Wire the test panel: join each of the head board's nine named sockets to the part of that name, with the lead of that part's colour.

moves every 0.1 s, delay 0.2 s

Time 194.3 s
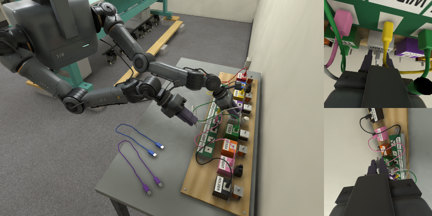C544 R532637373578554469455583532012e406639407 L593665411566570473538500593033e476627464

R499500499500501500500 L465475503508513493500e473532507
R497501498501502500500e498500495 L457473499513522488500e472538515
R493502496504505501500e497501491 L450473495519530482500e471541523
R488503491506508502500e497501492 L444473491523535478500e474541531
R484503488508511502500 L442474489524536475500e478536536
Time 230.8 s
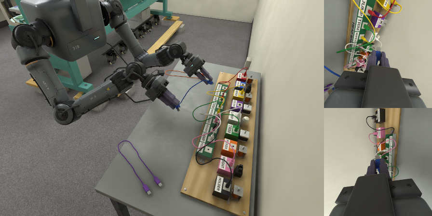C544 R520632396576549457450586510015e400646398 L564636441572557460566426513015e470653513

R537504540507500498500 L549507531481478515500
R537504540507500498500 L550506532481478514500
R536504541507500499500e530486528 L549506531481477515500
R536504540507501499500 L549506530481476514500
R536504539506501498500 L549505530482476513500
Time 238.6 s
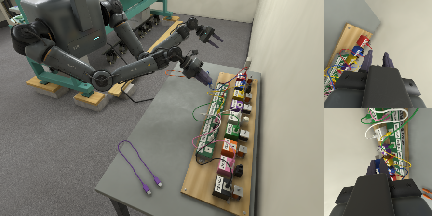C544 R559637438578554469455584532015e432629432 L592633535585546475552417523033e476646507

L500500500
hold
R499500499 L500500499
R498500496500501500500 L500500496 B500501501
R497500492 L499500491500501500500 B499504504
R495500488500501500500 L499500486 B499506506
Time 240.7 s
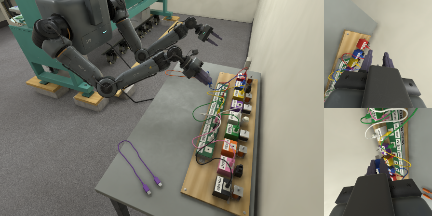C544 R559637439578554469455583532015e435641434 L592632537586546476550416519033e469655537

R498501496 L500500495500501500500
R497500493500501500500 L500500492 B500502502
R495499488 L499499487500501500500 B501504504
R493500486500501500500 L498500484500502500500 B500507507
R491500483500502500500 L497500480500502500500 B500509509
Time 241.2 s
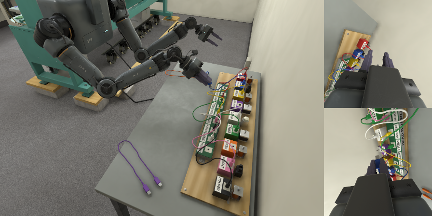C544 R558637437578554468455583532015e435642434 L592632536586546475550416519033e468655539

R489500478500503500500 L496500476500502500500 B500511511
R488501474500503500500 L496500471500503500500 B500513513
R486500471500503500500 L496500468500503500500 B500514514
R485500472500503500500e487506487 L495500467500503500500e498502502 B500515515
R484500470500503500500e486505487 L495500466500503500500e499501502 B499515515
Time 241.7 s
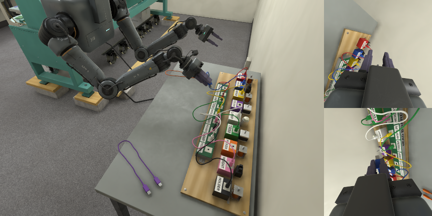C544 R559637437578554468455583532015e436645437 L592632536585545475550416519033e468655548

R485499469500503500500e487506490 L495500466500503500500e499500499 B499515515
R485500470500503500500e487507492 L495500467500503500500e499500498 B500514514
R487500473500503500500e488506492 L496500470500503500500e500500498 B500513513
R488500475500502500500 L496499472 B500512512
R489500478500502500500 L496500476500502500500 B500510511
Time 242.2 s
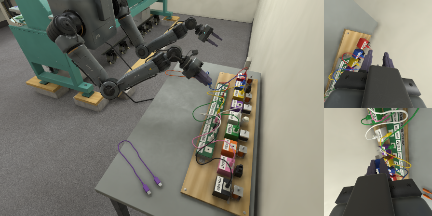C544 R558637437578554468455583532015e436649441 L592632536585546475550416519033e469656560

R491501483500502500500 L497500481500502500500 B500508509
R494500486 L498500484500502500500 B500507507
R496499491500501500500 L499500490 B500505504
hold
R498500497 L499500497 B500501501
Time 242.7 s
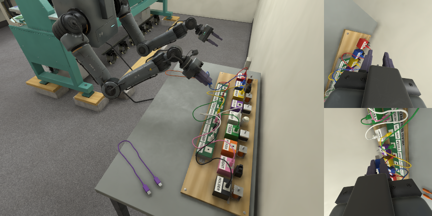C544 R559637438578554468455583532015e437651445 L592632536585546475550416519033e470655565

R496500492 L498500491499501500500 B500503503
R493500488500501500500 L497500486 B501505506
R491500485500502500500 L496500483500502500500 B501508509
R489500480500503500500 L496500478 B501510511
R486501476500503500500 L495500473500502500500 B502512513
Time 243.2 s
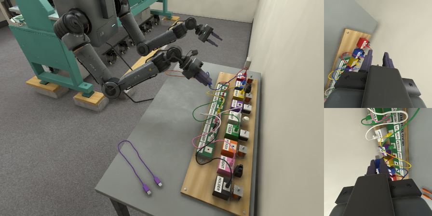C544 R558637437578554468455583532015e437652447 L592632536586545475550416519033e470655567

R484500472500503500500 L493500470500503500500 B502513514
R484499471500503500500 L493499467500504500500e501497496 B502514515
R483500471500503500500 L493500466500503500500 B502515515
R482501470500503500500e488506498 L493500467500503500500 B502515515
R483500471500503500500 L493500467500503500500 B502514515
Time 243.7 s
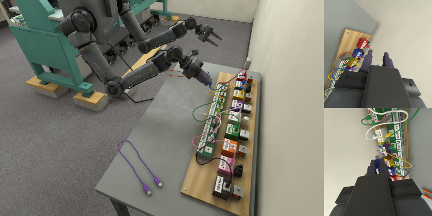C544 R559637437578554468455583532015e439655455 L592632536585545475550416519033e472653575

R484499471500503500500 L493500468500503500500 B501514514
R485500475500503500500 L494500471500503500500 B501513513
R487501479 L495500476 B501511512
R489500481500502500500 L496500479500502500500 B501509510
R492499485 L497499483 B501507507
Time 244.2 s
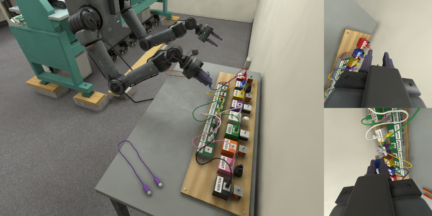C544 R558637438578554468455583532015e441659465 L592632537586545475550416519033e474651581

R495500490 L498500489500501500500 B501504505
R498500495 L499501495
hold
hold
R500500500
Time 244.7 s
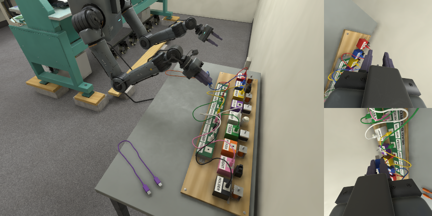C544 R559637438578554469455583532015e443659469 L592632536586545475550416519033e474650582

hold
hold
hold
R504502504505503499500
R510504510510507498500
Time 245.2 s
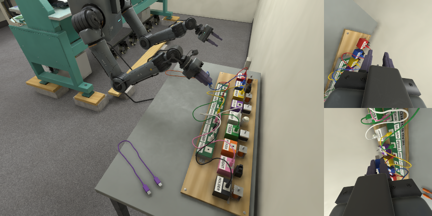C544 R559637437578554469455583532015e443659469 L592632536586545475550416519033e474650582

R518506519518513496500
R524509525526518495500
R530511531531523494500
R533513534533526493500
R533513534534527493500
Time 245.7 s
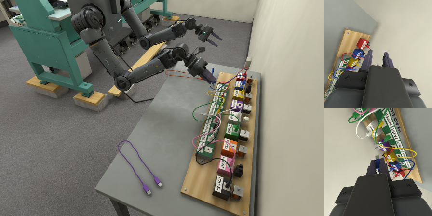C544 R568641447575559470472569567015e452655472 L592632536586545475550416519033e474650582

R533513535533528493500e533479530
R531514534530527494500
R529515530526525495500e529474541
R524519525519518496500e521477539
R519523521512511498500e512484527
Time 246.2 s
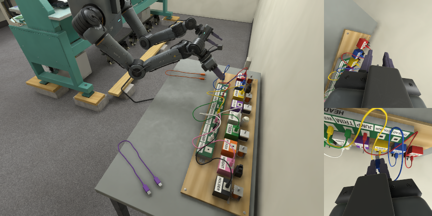C544 R586649465568568473523516596015e470642490 L592632536586545475550416519033e474650582

R511524513506506499500
R506521507
R503514502
R501508501
hold
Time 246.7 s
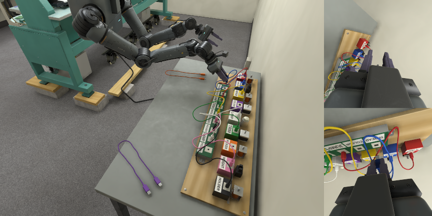C544 R593660474565571474538499592015e473638499 L592632536586545475550416519033e474650582

R500501500
hold
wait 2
R495499498
R491500497
R491503497499499500500
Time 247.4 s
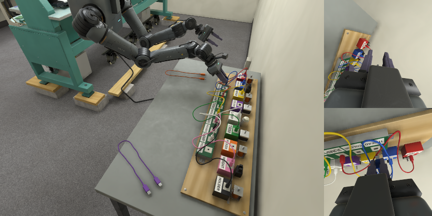C544 R593661474565571474538499593015e472639499 L592632536586545475550416519033e474650582

R492507497
R496511498500500500500
R500513500
R503510502
R506504502
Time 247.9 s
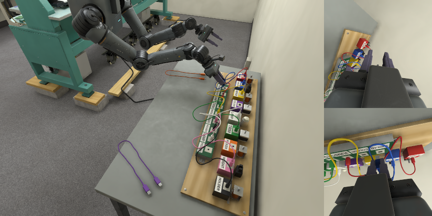C544 R590665472566571474537500593015e469642500 L592632536586545475550416519033e474650582

R508501503
R508500502
R505500502
R502500501
R501500500
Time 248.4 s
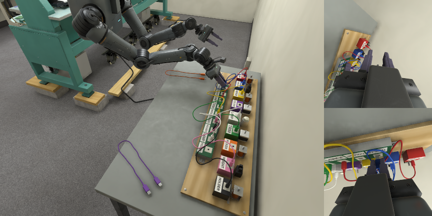C544 R593667474566571474537500593015e472640500 L592632536586545475550416519033e474650582

hold
hold
hold
R500503500
R500505500
R499507501e498503497
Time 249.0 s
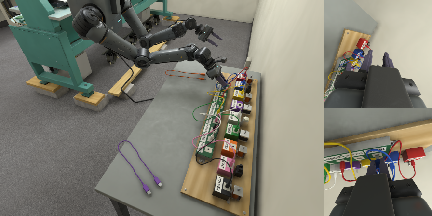C544 R593667474566571474537500593015e472639500 L592632536586545475550416519033e474650582

R499508500
R499507500
hold
hold
R499507500
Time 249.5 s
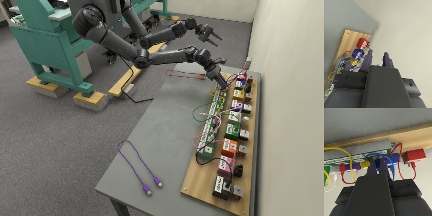C544 R594669474566570473537500593015e471640500 L592632536586545475550416519033e474650582

R498511501
R497517501501500503500
R495523502502500505500
R494523502
R493526502502500505500
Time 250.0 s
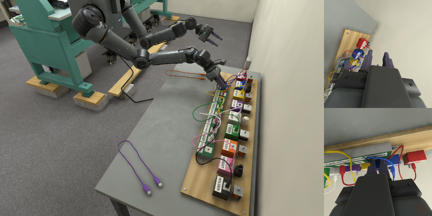C544 R594671474566570473537500593015e470641500 L592632536586545475550416519033e474650582

R493527502
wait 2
R494520502502500505500
R496512501501500504500
R498505501501500503500
R499499500501500502500
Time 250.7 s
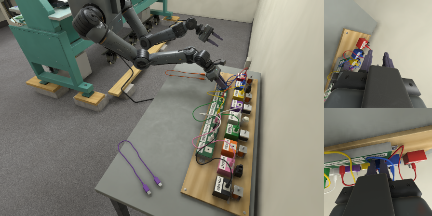C544 R594671474566570473537500593015e470641501 L592632536586545475550416519033e474650582

R499497500500500501500
hold
hold
R499497500500500500518
R499498500
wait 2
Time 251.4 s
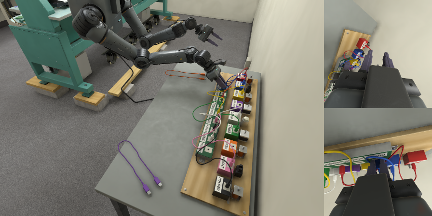C544 R594671474566570473537500593015e471640500 L592632536586545475550416519033e474650582

hold
R500500500
hold
R500501500
hold
R500501500
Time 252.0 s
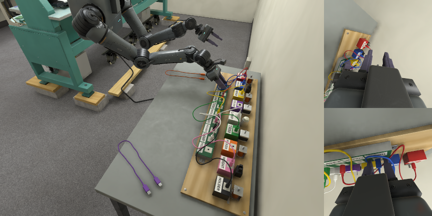C544 R593670474566570473537500593033e471640500 L592632536586545475550416519033e474650582

R499499501
R495495502
R488488505e493509498
R480480508
R473475510499500501500
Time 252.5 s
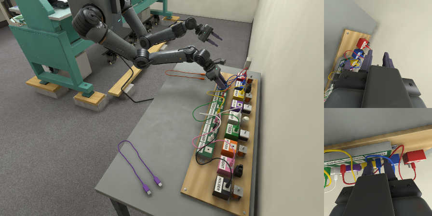C544 R592669474566570473537500593033e469642500 L592632536586545475550416519033e474650582

R468471513498498501500 Le502501504
R468473513494493502500 L499500499502501499500e505502511
R472479510487486504500 L497502498506503499500e506502515
R479485507479477507500 L495504497512506498500
R487491503470469510500e490506460 L493505495519510496500
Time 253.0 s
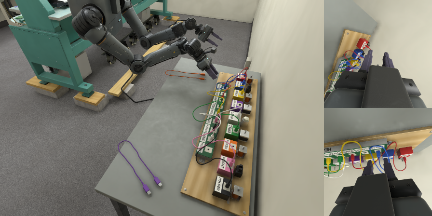C544 R576654481567570473530508595033e463649493 L591632536586545475550415516033e476651586

R492495499465465511500e487506461 L491507494524513494500
R493497498463463511500 L489508494527515493500e506502521
R493497499462462511500 L488508494528516494500
R494497499461463510500 L488508493529516494500
R494496500461464510500 L488508493529516494500
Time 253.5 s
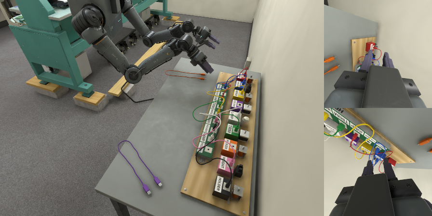C544 R569650482571566474467563571033e456653474 L586636533585548476540414469033e479652597

R494496500461465510500 L488508493528516494500
R494496499460465510500 L489508493528517494500
R494497499459466510500 L489509493528517494500
R494497499459467509500 L488508493528517494500
R494496499459467509500 L488508493528517495500
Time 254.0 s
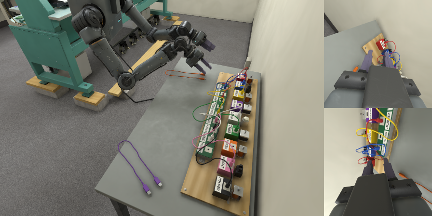C544 R566648481576560475435572475033e449652460 L580641529583551477512443418033e485648609

R493497500460469509500 L489508493526516495500
R494497500463472508500 L490507494524515495500
R496497500471478507500e498490483 L492505495520513496500
R498498500481485504500e500492488 L494504497513509498500
R499499500489492502500 L497502497507505499500
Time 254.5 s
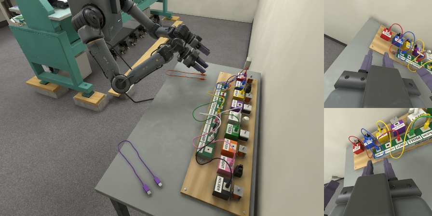C544 R562646481580555477464514408033e446647448 L574645526582553478480491402033e490644614

hold
L500500500
R500500500500500500500
hold
R499503501501500501494 L498503499500500501494
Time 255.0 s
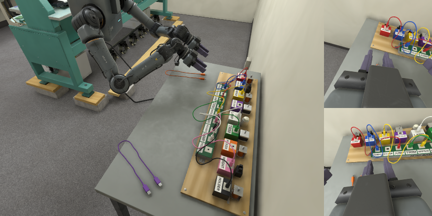C544 R562646481581554478473500404033e446646446 L573646525581554478474500404033e490644614

R497508504502500504500 L496510498501500504500
R495518508502500508500 L493520496502500507500
R493526512503500511500 L489530494503500510500
R494529512503500511500 L490533493503500511500
R499527509502500509500 L496531493502500510500
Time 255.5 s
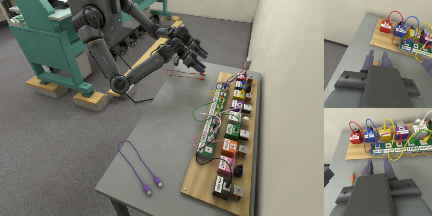C544 R560652484576561479474500403027e446652455 L570652524577561479474500404027e486647610

R504519503501500506500 L502523494502499507500
R507511499 L506513495
R507505499 L507505497
R504502499 L504503500
R501500500
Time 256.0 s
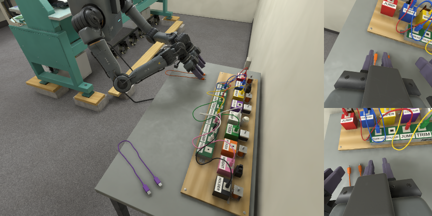C544 R561663486568571481474499403027e447654461 L570665520568571482474500403027e484649603

L500500500
hold
hold
hold
L500506500
L500513500
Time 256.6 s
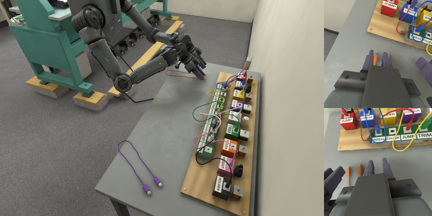C544 R562663486568570481474500403027e447654461 L571665520568571482474500403027e484649603

L500521501500499500500e501500505
L501526501500498500500e501499505
L501524501e500500503
L500519500
L500513500
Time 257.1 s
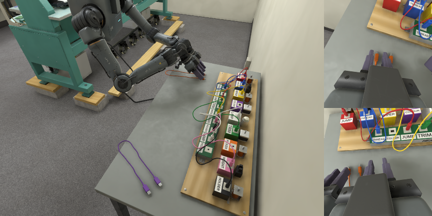C544 R562663486568570481474500403027e447654461 L571675521569571483476500403027e484649605

L500508500
hold
hold
L500501500500500500473
hold
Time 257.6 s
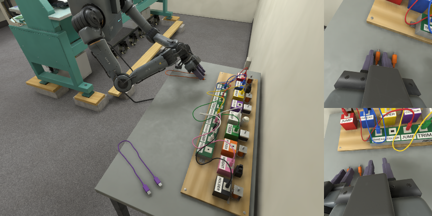C544 R562663486568570481474500403027e447654461 L571680520569571483476500403027e484649605

hold
hold
hold
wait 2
R500500501 L500496500
R500500504 L500491503
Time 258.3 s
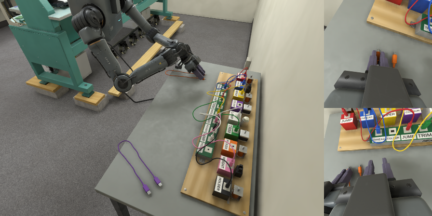C544 R562663486568570481474500403027e447654461 L571680521569571483476500403012e483649605

R501500514 L503486513
R501500525 L507485526
R502499536501499500500 L510489537
R503499541 L511494542
R506502534500499500500 L509496534
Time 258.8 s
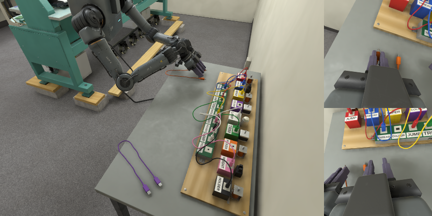C544 R562662497569571482475500403027e451652463 L574674531569571483476500403012e481651611

R509504523 L506497521
R511505510 L503499509
R510506502
R506505499
R503502500
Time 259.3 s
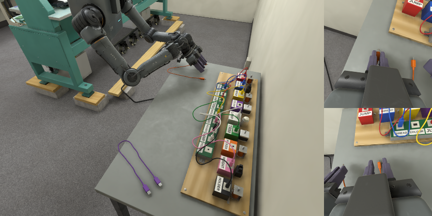C544 R567665508569571482475500403027e458649466 L576673542569571483476500403012e478654616

hold
hold
hold
R500506500
R500513500
R500521500500499500500
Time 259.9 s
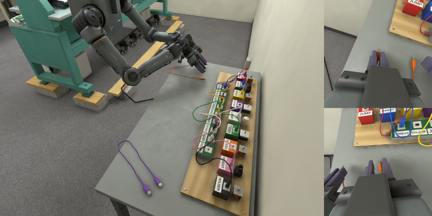C544 R568666508569571483476500403027e458648466 L576673542569571483476500403012e478654616

R501526500
R501524500
R500519500
R500513500
R500508500500500500473
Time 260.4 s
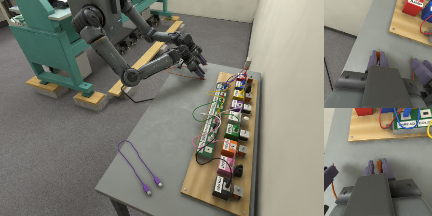C544 R568677508569571483476500403027e457649464 L576673542569571483476500403012e478654616

hold
hold
hold
hold
hold
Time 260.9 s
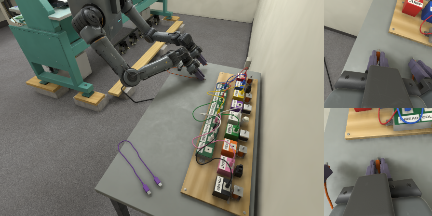C544 R568680507569570483476500403012e457648464 L576673541569571483476500403012e478654616

R500501501
R500497501 L500498500
R500490501 L500496500
R500478499501501499500 L500490502498498500500
R500468497504504497500 L501482503495495499500
R500458493508508494500 L502471507489490497500
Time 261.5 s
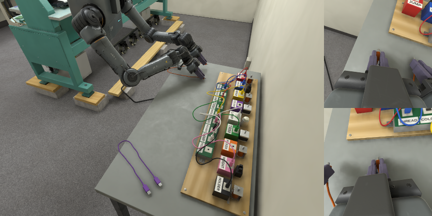C544 R568675508569570483476501403012e457649464 L576670542569570483477499403012e478654615

R501451489512512490500 L502460512483485496500
R501449485518516486500 L503453515477480496500
R500450484524519484500 L504451516472476496500
R500454484528520484500 L504454515468475497500
R501459486530521484500e497499494 L503460514466475497500
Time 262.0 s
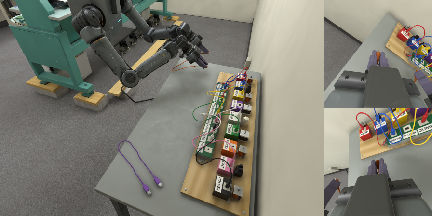C544 R568649501579560484456536417012e455649462 L578648548579559483507463407012e478654617

R500464487531520485500e498499495 L502466513467477498500e504497504
R500470488528517487500e498502500 L503471512470481498500e503498501
R500479492521512490500 L502479508477487499500e502499499
R500487496513507494500 L501487505486492499500e502498499
R501494498506503497500 L501494502494496499500
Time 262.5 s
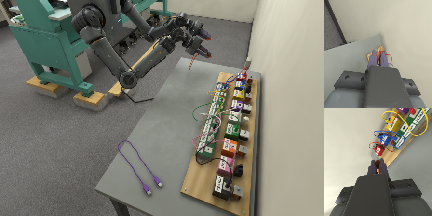C544 R568631495587547485451580466012e454650462 L579631555587547484534420451012e479653617

hold
hold
hold
hold
hold
